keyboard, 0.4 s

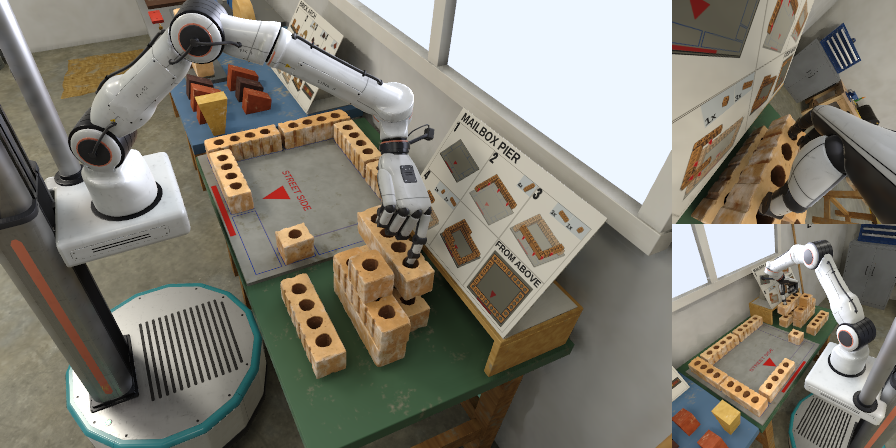R 124 780 804, -25 96 -11, 41 0 -91, 81, tips 24 -2 177, 22 136 178, 9 64 89, -14 61 80, -31 59 73. Base. Camera 961, -1 67 74, 100 1 0

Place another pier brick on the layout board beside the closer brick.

> a8 r75 w3 x15
